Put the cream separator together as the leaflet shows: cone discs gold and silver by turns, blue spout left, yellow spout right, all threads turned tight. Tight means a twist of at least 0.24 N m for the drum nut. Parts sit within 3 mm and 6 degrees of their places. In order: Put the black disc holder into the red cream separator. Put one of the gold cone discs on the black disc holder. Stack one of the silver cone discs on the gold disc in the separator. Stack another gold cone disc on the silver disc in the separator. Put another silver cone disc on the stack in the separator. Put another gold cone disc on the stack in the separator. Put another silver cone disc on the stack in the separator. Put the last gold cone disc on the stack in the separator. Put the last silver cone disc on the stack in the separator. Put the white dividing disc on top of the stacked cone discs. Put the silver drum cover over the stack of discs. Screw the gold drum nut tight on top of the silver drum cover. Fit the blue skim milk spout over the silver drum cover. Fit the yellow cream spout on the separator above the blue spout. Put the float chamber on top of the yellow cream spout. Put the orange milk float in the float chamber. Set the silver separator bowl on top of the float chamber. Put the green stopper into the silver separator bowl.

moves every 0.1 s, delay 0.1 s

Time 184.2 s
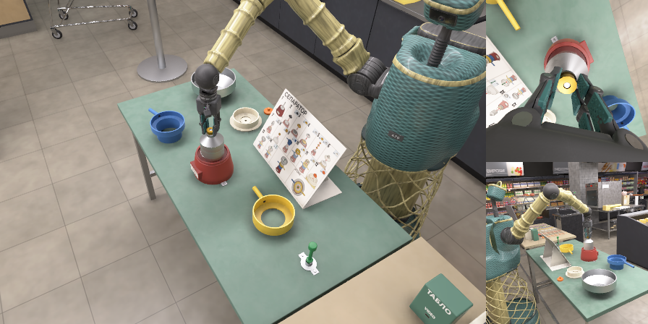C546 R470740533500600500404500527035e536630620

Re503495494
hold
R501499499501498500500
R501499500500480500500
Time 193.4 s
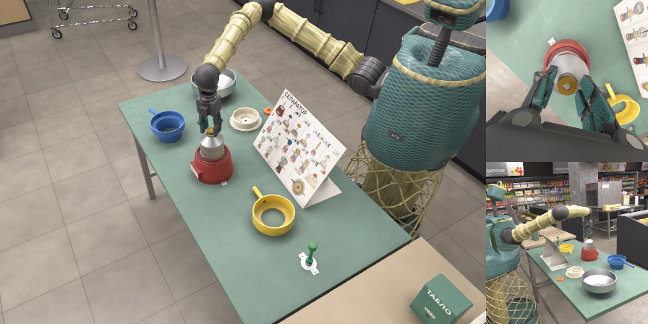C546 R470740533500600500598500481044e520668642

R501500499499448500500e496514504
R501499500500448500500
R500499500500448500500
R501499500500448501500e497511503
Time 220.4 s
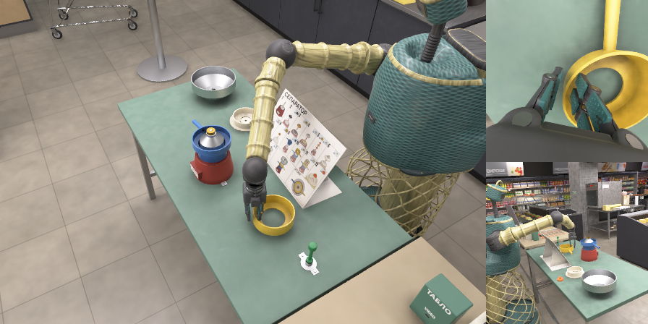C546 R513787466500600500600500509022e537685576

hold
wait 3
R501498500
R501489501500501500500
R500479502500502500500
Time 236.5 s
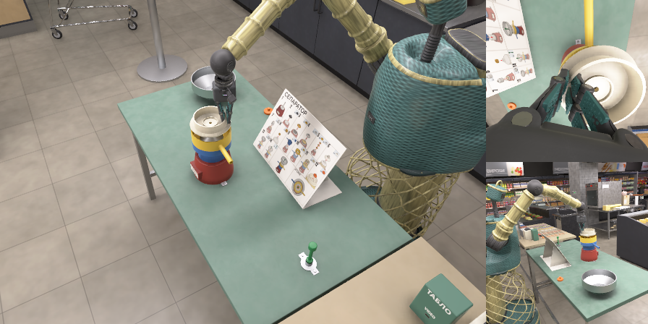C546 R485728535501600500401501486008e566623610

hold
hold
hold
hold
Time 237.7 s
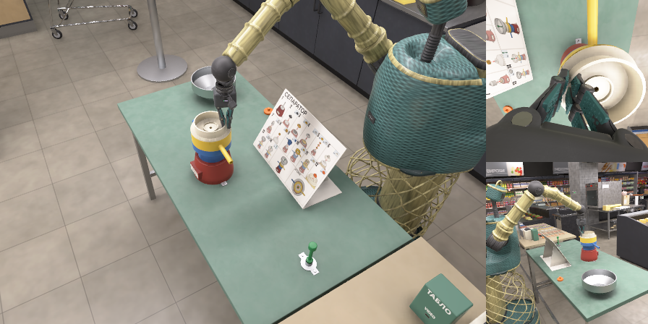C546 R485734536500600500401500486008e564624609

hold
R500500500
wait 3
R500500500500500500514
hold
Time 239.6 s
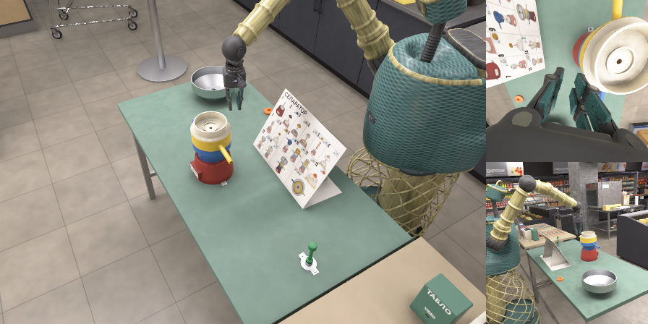C546 R495726557499600499401499486022e577614630

R521521543e511496529
R521521542e511497528
R521521542e511498527
R521522542e511499526
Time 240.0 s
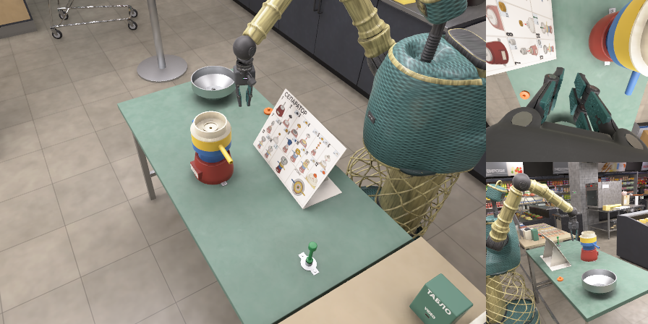C546 R504735576499600499401499486022e582612643

R521522542e511500526
R522522542e511500526
R522521542e511500525
R522521542e511501524
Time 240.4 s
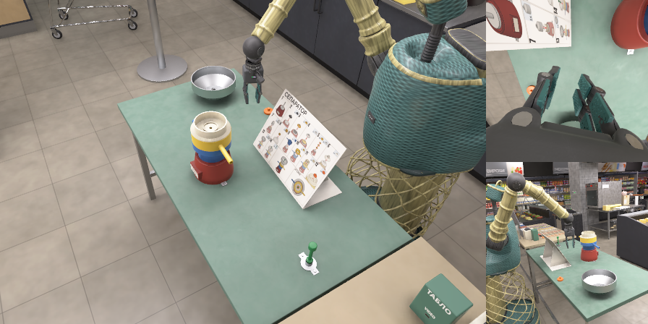C546 R513745594499600499401499486036e587612655

R521521542501500499500e511503524
R521521542e511503523
R521522541e511503522
R521523541e510504520
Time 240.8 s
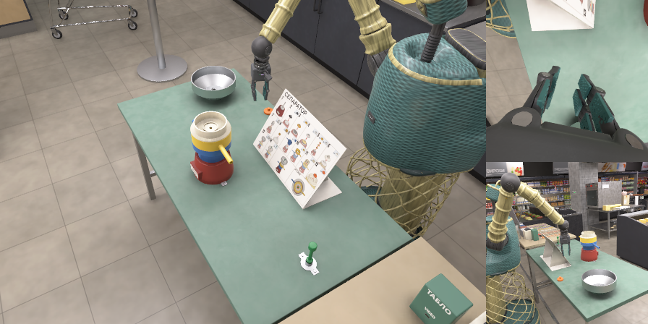C546 R522755613500600499401500486036e591613666

R520526540e506505518
R519530537e500506514
R516535531e492508508
R512539524e483511499
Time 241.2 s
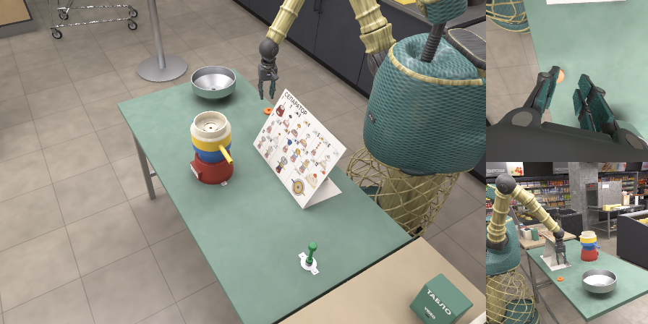C546 R530767630500600499401500486036e591616673

R508538516e478512493
R504529507e480509490
R502518502e485506491
R501508500e491502494
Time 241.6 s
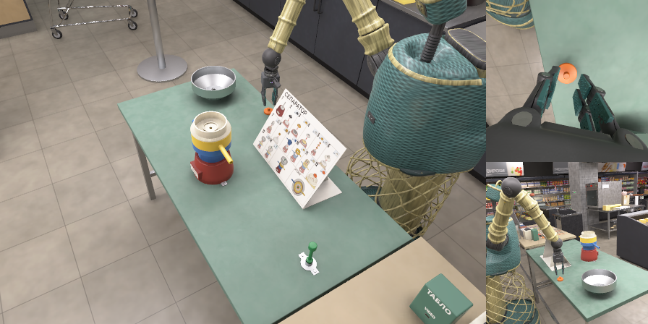C546 R533781635500600499401500486036e583621671

R500503500e496500497
Re498500498
hold
hold
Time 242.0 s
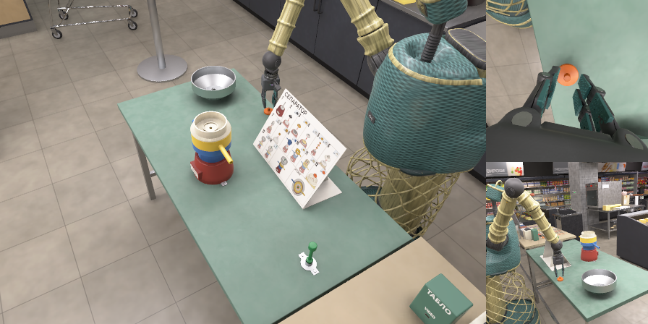C546 R533783636500600500401500486036e582621670

R501507499
R501514498e488506492
R500516498e486507492
R500513499e488506493
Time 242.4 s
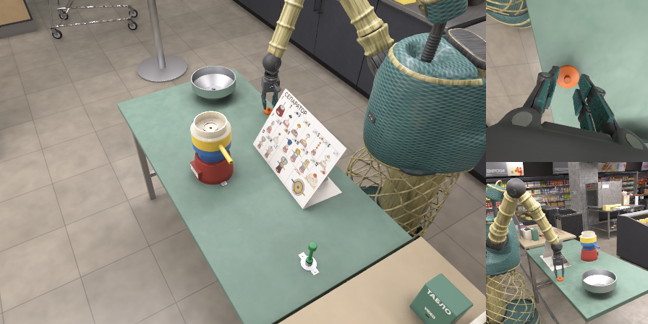C546 R533787635500600500401500486036e578623667

R501508500e492504495
R500505500e496502497
Re498501498
hold
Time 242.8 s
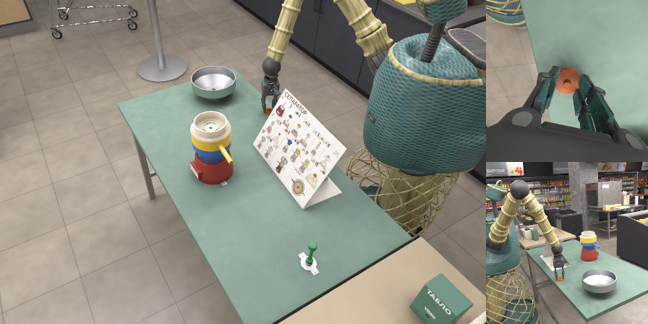C546 R533790635500600500401500486036e576625665

R500499500500500500464
hold
hold
hold
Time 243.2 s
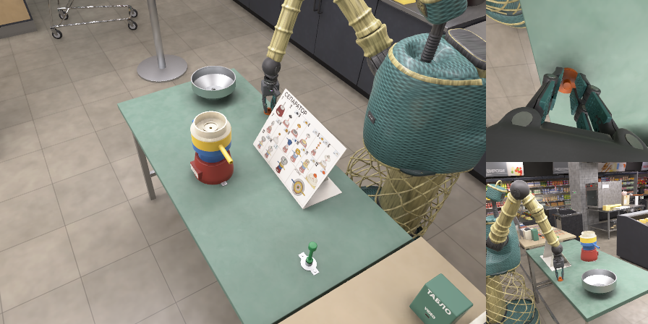C546 R533790635500600500401500486009e576624666

hold
hold
R500498499
R500490499
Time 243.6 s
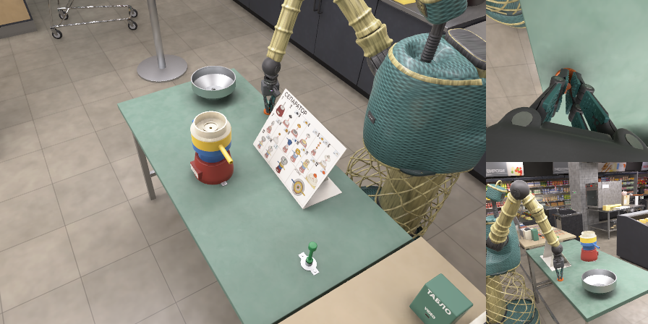C546 R533790635500600500401500486008e576624666

R500479498e517490510
R497467493e525487513
R492459487e527486511
R486458478e522488505
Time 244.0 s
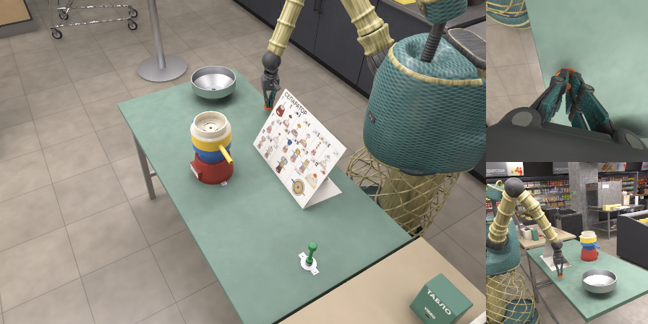C546 R532777632500600500401500486008e585619670

R482461471e513490498
R479466466e504493491
R477469464e497495487
R476472462e493497484
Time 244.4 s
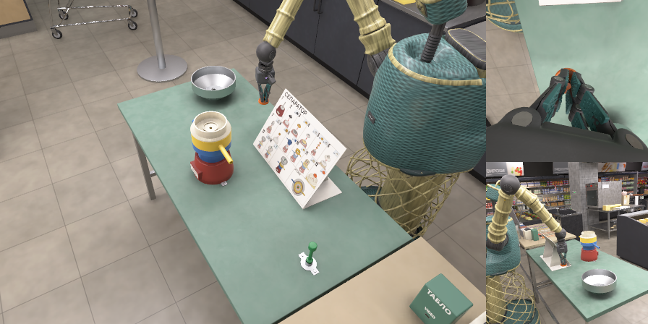C546 R523762619500600500401500486008e588615666

R475474461e491498482
R475475461e490499481
R475474461e490498480
R476474461e490499479
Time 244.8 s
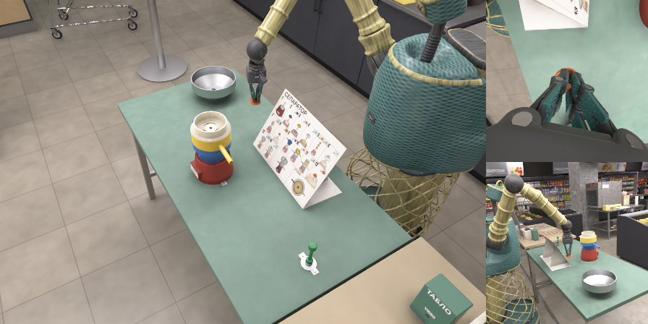C546 R513750602500600500401500486008e584614657

R476474461e490500478
R475474461e489500477
R475474461e488501476
R475475461e489502476
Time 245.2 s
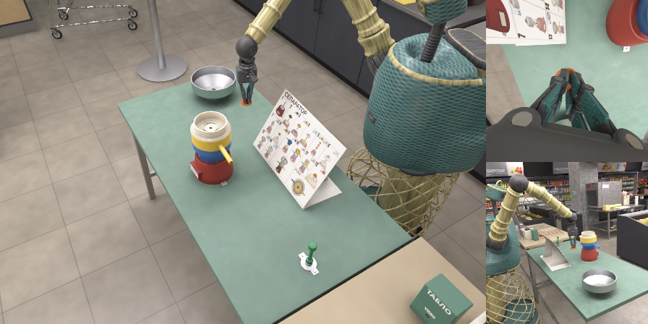C546 R502739585500600500401501486008e580614647

R476475461e489503475
R476474461e489503474
R475474461e488503473
R476475462e488505472
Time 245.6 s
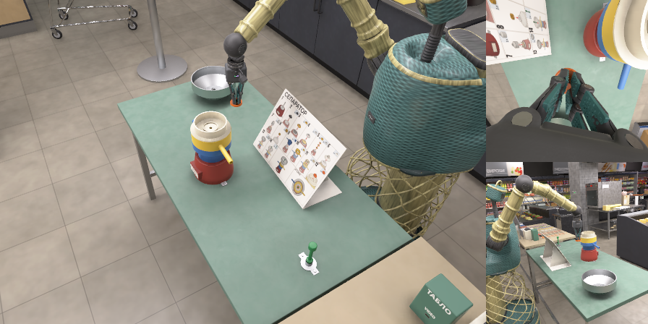C546 R492728568500600500401500486008e574616635

R475475462e488506472
R476474461e488508470
R475474461e488509469
R475478460e486512467
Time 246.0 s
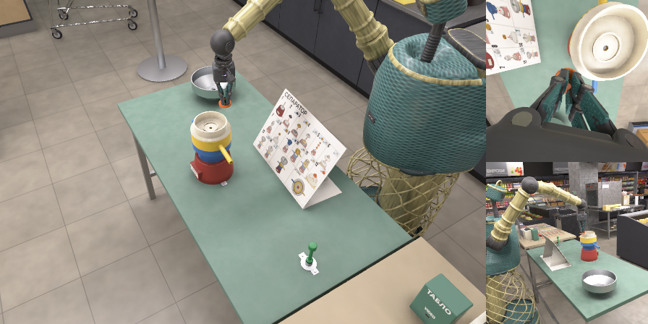C546 R481717551501600500401501486008e569619622

R474484460e484515466
R477500463e482519467
R481515469e482520472
R488519482e487514484
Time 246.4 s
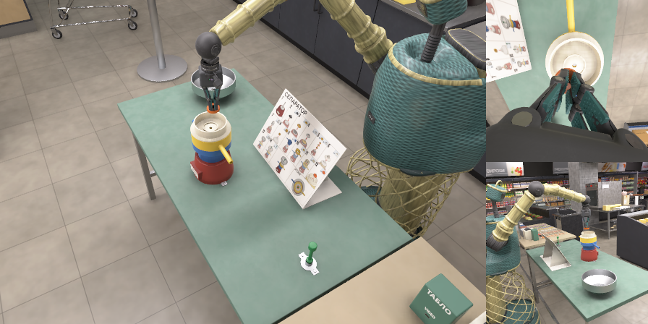C546 R472715535501600500401501486008e562627608

R496515494e494507495
R500509501
R501505501
R500503500
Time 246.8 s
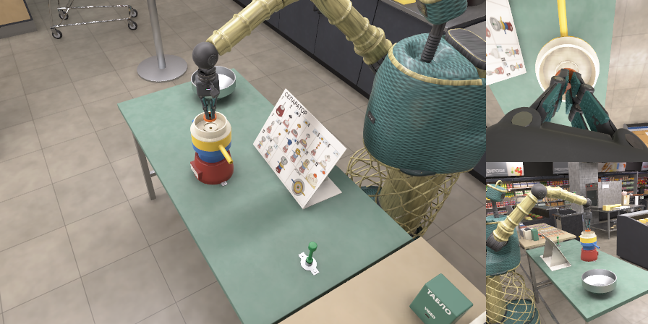C546 R470720534500600500401500486008e560629606

R500503500
R500502500
hold
R500501500
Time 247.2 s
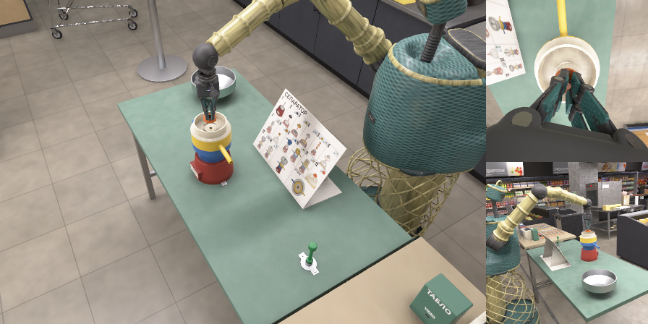C546 R470721533500600500401500486008e560629606

hold
hold
hold
hold
R501510499
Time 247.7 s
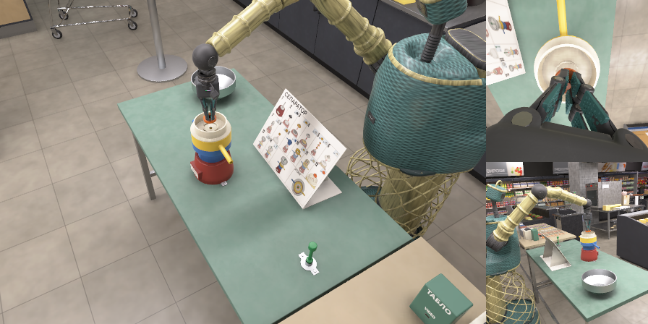C546 R470721534500600500401500486008e560629606

R501519498
R501523499
R500520500
R500512500e496504501
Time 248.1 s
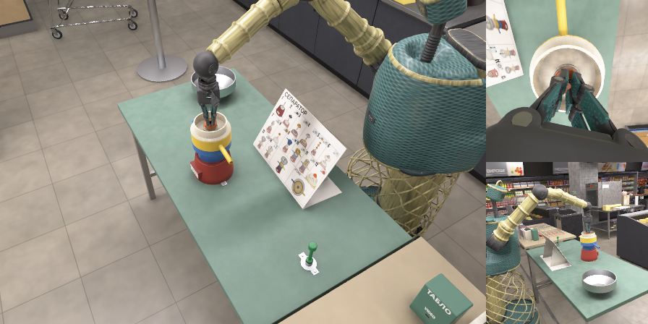C546 R470730533500600500401500486008e558632605

R501505499e497502502
R501502500
hold
hold
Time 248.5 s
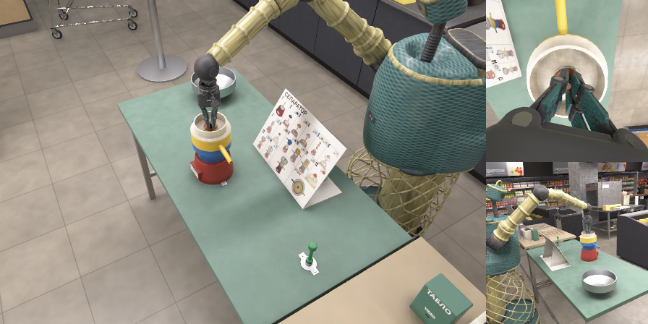C546 R471731533500600500401500486008e557632605

hold
R500501500500500500518
hold
hold
hold
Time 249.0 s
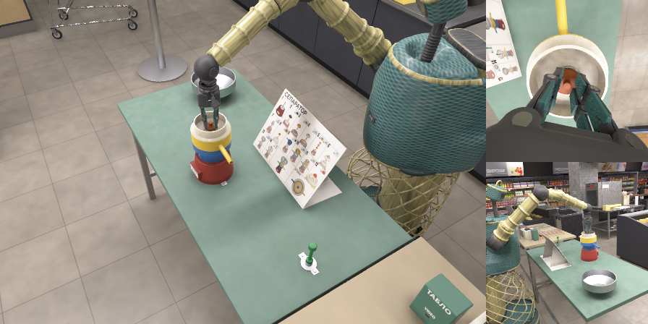C546 R470732533500600500401500486026e557632605

R500493500
R500483500
R500475508
R500471522
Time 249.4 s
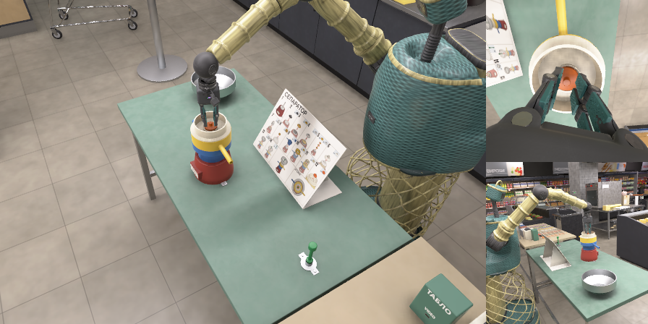C546 R470726534500600500401500486026e559630606

R498479538e508489528
R498494549e505493536
R498507553e503496538
R497511553501500500500e503498537
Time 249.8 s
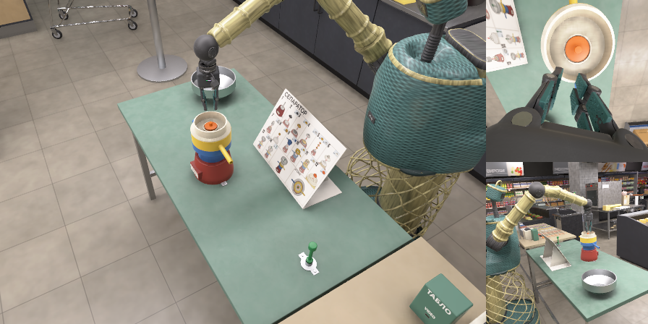C546 R469722554500600499401500486026e562626621

R497511553e503499535
R498512554e504501535
R498512554500500500514e504502535
R498512553e504503534
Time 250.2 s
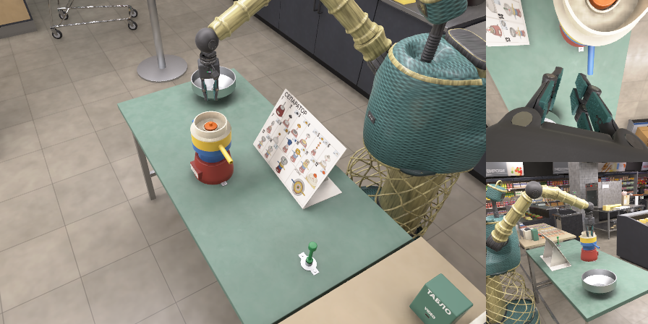C546 R468727577500600500401500486026e563626637

R498511553e504503533
R498512553e504505532
R497512553e504506532
R497512553e505507532
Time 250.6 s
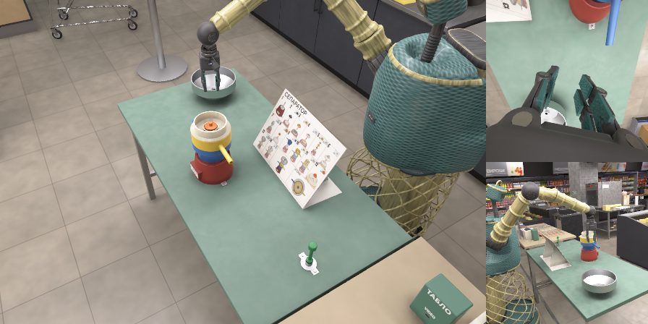C546 R466732600500600499401500486040e565628651

R498512553e505508531
R498512554e505509530
R498511553e506509530
R498511553e506510529
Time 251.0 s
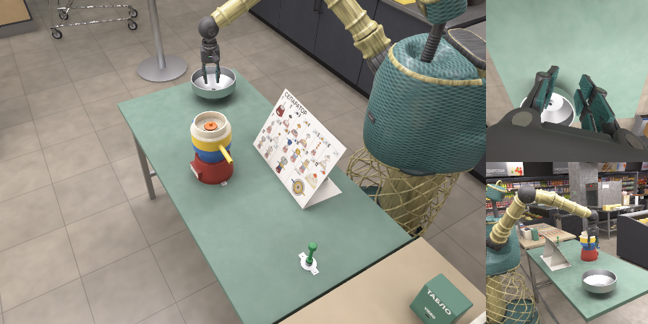C546 R465738623500600499401500486040e567632665

R498512553e506511528
R498512554e505512527
R498512553e505513527
R498513553e505514526
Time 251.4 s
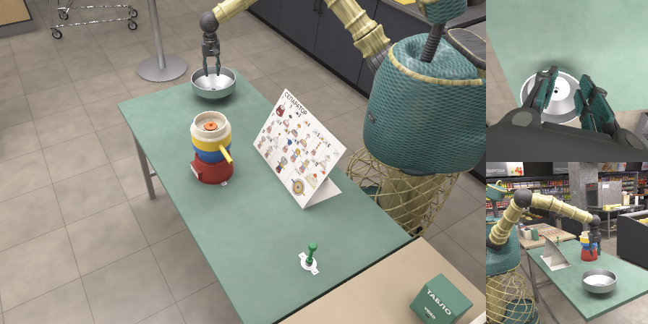C546 R464743647500600499401500486040e570638678

R498516552e503516524
R498521550e501518523
R498528543e498520519
R499537533501501500500e494521514
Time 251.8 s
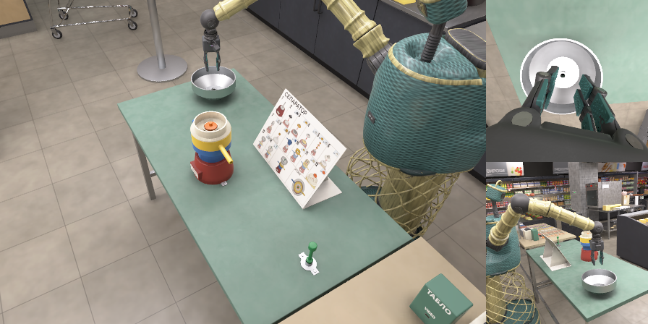C546 R462752668500600499401500486040e570646688

R499537521e492519509
R499527509
R501516502
R501507499
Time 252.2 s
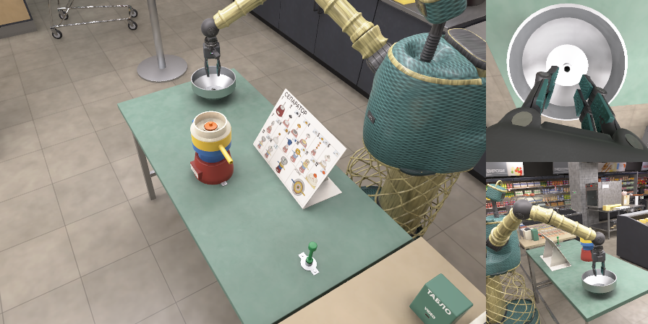C546 R462765674500600500401500487040e567652690

R501503499
hold
hold
hold
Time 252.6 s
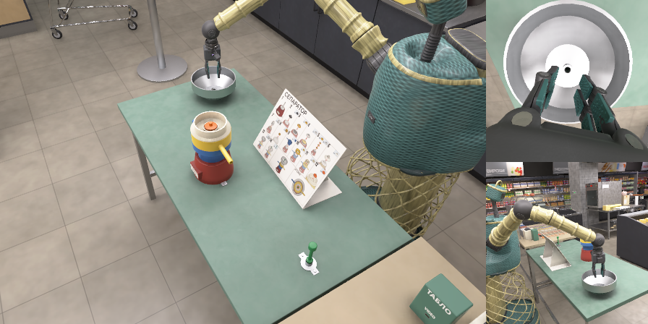C546 R462766674500600500401500487040e567652690

hold
R500499499
hold
R500499498
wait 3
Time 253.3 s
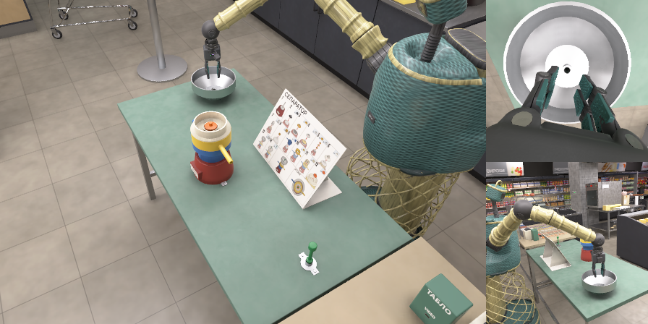C546 R462766674500600500401500487040e567652690

R500507499
R500516499
R500527499e492513501
R500533498e490516501
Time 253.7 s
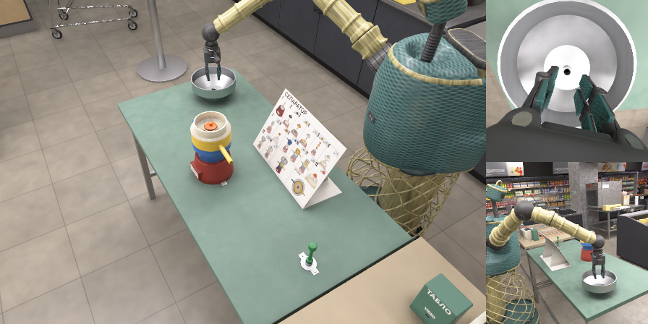C546 R462772673500600500401500487040e565655690

R501535499e489517500
R500533499e490515499
R501526500e492513499
R501518500e495509500
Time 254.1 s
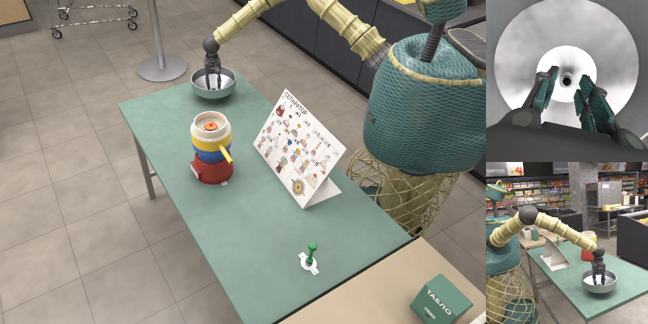C546 R462786673500600500401500487040e560661689

R501511500
R500505499
hold
hold
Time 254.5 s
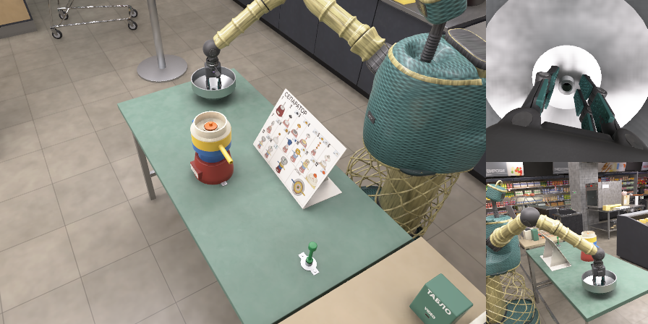C546 R462790673500600500401500487040e559663689

R501499500500500500470
hold
hold
hold
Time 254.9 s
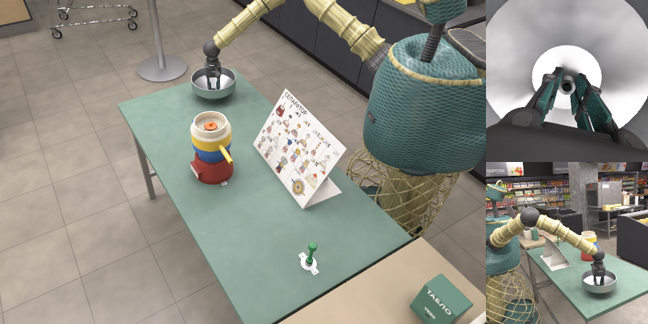C546 R462790673500600500401500487026e559663689

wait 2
R500498499
R500489499
R500478498
R501463493
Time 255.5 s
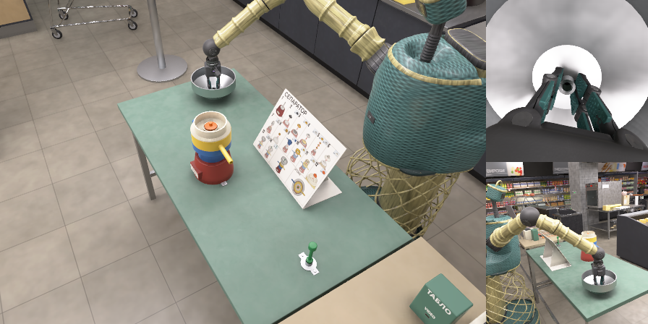C546 R462786673500600500401500487025e560661689

R501453488e513477498
R501449480e512476495
R501452473e510475490
R501457466e506476485
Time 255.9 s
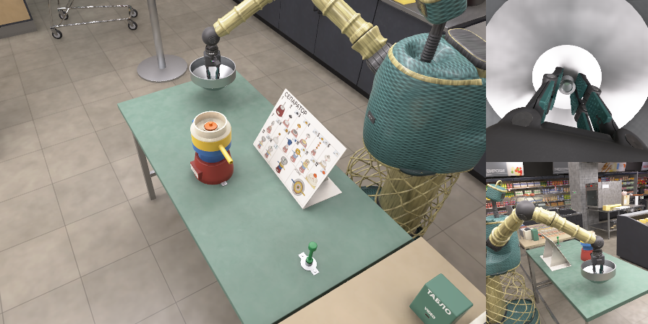C546 R462767666500600500401500487025e565651687

R502461461
R502465458
R502469456e501481479
R502472453e500484479
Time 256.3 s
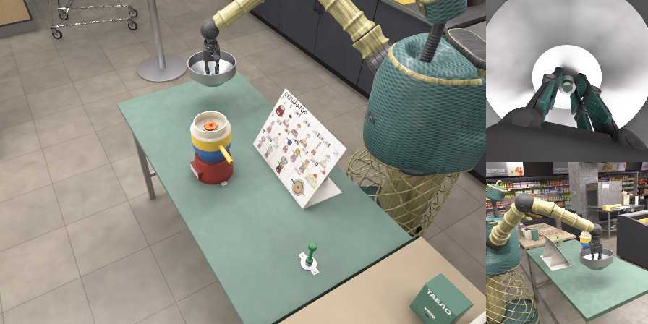C546 R463752648500600500401500487025e567641678

R503475452e499484477
R503476452e499485475
R503477451e498486474
R503479450e497487473
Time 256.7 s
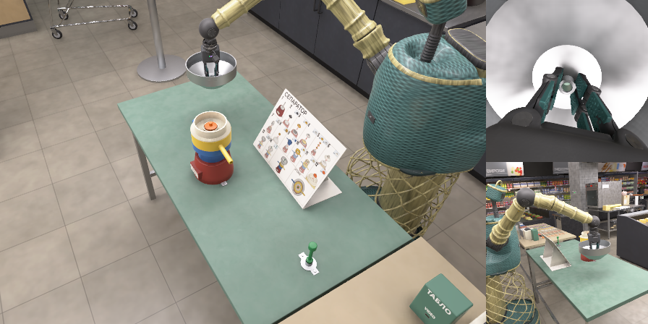C546 R465742628500600500401500487025e566634667

R502479450e497488473
R503479451e498489473
R503478451e498490472
R503478451e498490472
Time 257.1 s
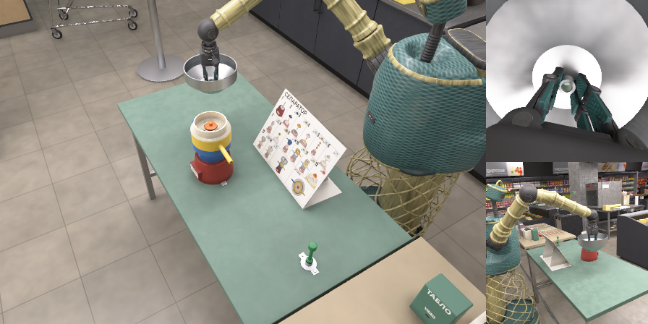C546 R466734607500600500401500487025e565629655

R502478451e498491471
R503479451e498492471
R503479451e498493470
R503479451e498494470
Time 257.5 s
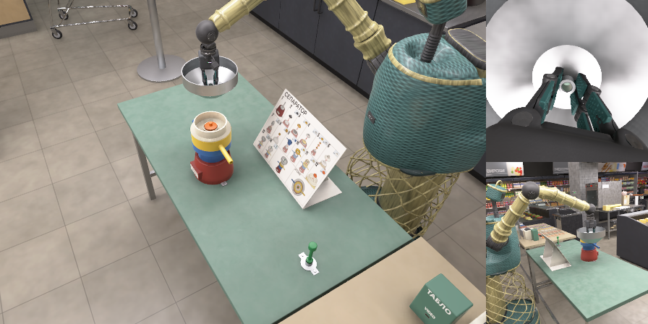C546 R467725585500600500401500487025e565626642

R503479451e498495469
R502479451e498496469
R502479451e499497468
R503479451e499499468
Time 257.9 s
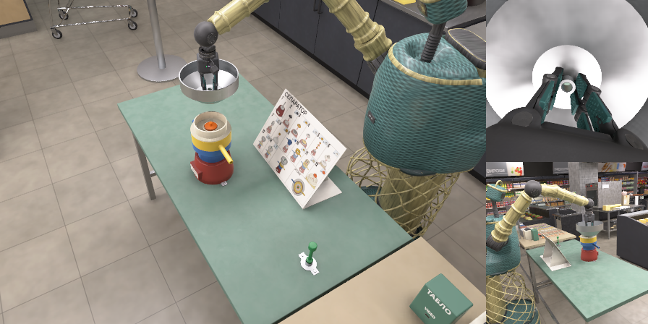C546 R468717564500600500401500487025e564624628

R503480451e499500468
R503483450e498501467
R503490451e496504466
R502506456
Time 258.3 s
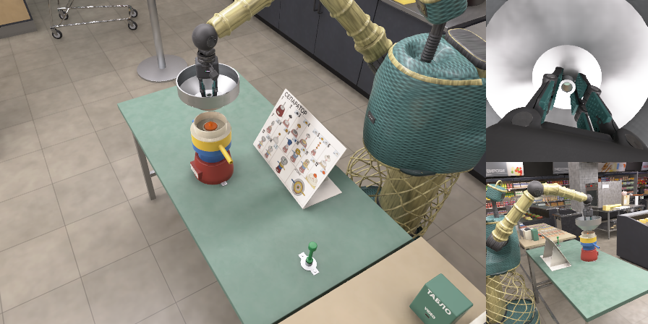C546 R470710543500600500401500487025e563625613

R502520465
R501522480
R501517493
R501509500
